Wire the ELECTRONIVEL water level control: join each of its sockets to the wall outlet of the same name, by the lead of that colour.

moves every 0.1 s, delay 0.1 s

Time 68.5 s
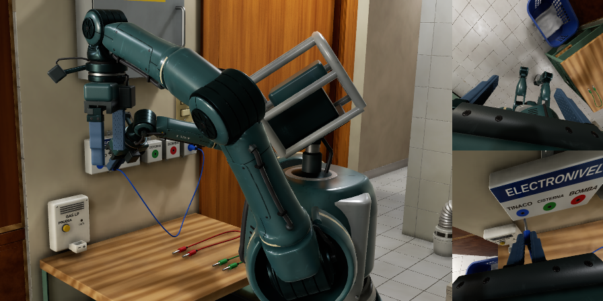C512 R418612671448570549568500573013e519590656 L452562497500600500509500600110e504532448

hold
hold
hold
hold
hold
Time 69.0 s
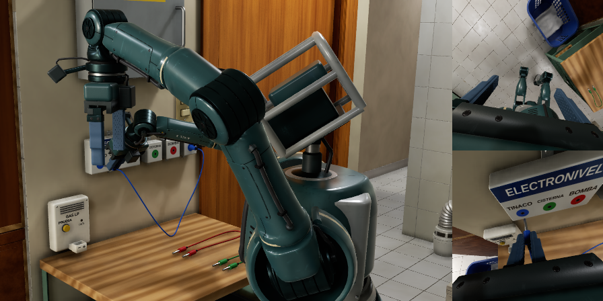C512 R418612671448570549568500573013e519590656 L452562497500600500509500600110e504532448

hold
hold
hold
hold
R496499502
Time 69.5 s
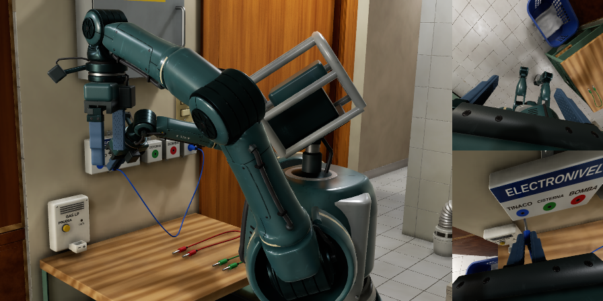C512 R418612671448570549568500573013e519590656 L452562497500600500509500600110e504532448

R492499505500501501500
R491500506
R492500507
R492500508
R490500509
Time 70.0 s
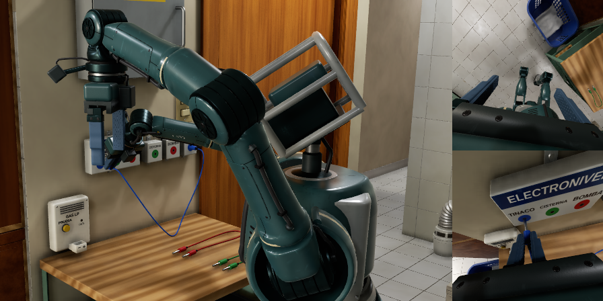C512 R415611674448569549569500573013e516589655 L452562497500600500509500600110e504532448

R489500510
R488500511
R489500510
R489500510
R492500508
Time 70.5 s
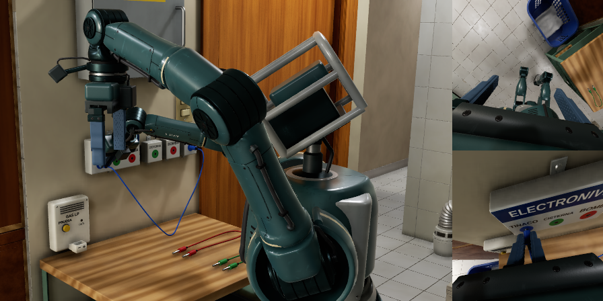C512 R410611678448570549569500573013e512589653 L453562496500600500509500600110e504532448

R495500505
R498500502
R501500499
R502500498
hold
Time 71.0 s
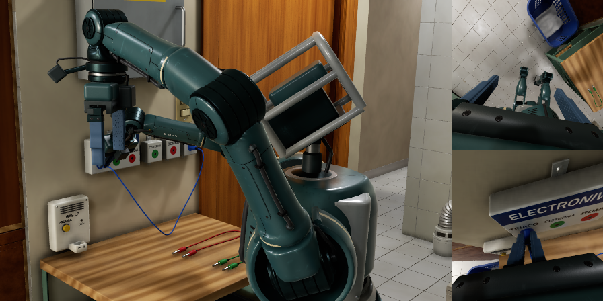C512 R410611679448570549569500573013e512589653 L452562497500600500509500600110e504532448

hold
hold
hold
hold
R501500498500500500516
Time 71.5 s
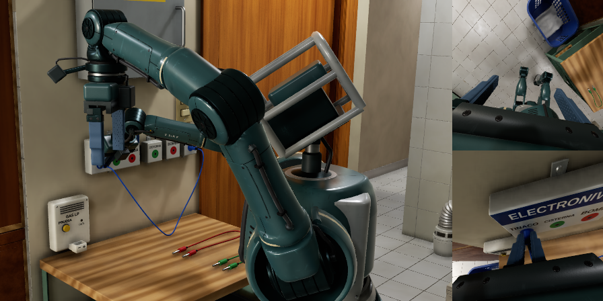C512 R410612679447569549569500573013e512589653 L452562497500600500509500600110e504532448

hold
hold
hold
hold
hold
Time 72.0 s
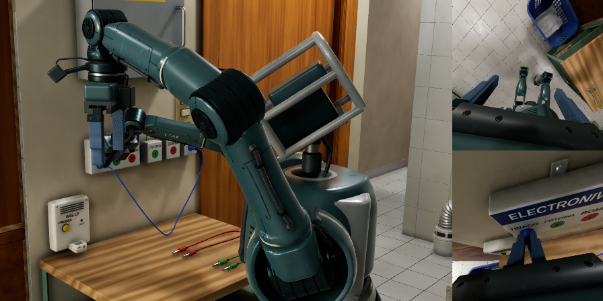C512 R410612679447569549568500573013e512589653 L452562497500600500509500600110e504532448

hold
hold
R501499500
R506494495
R514486487
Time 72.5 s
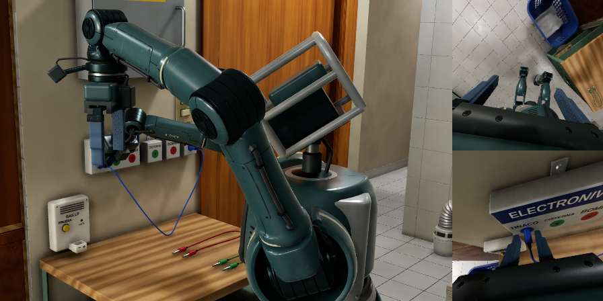C512 R410611678447569549569500573029e512589653 L452562497500600500509500600110e504532448

R523485483500495500500
R529491481500488500500
R530499483500484499500
R529504484500482499500
R527508486500481500500
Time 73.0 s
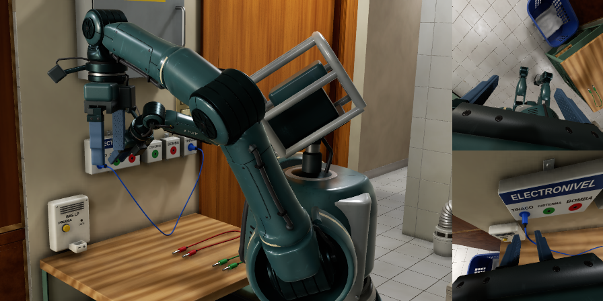C512 R423606670441569542557500582029e525591658 L452562497500600500509500600110e504532448

R527510488500481500500
R527514489500482499500
R526516490499482499500
R525518493499481500500
R524521495500481500500
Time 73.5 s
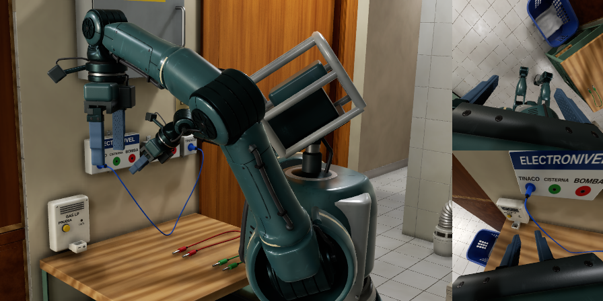C512 R438612663431570519527499596029e546597662 L452562497500600500509500600110e504532448

R523523497500481500500
R521524498500482499500
R519526500500482499500e519509495
R517527501500481500500e517510495
R516527503500481500500
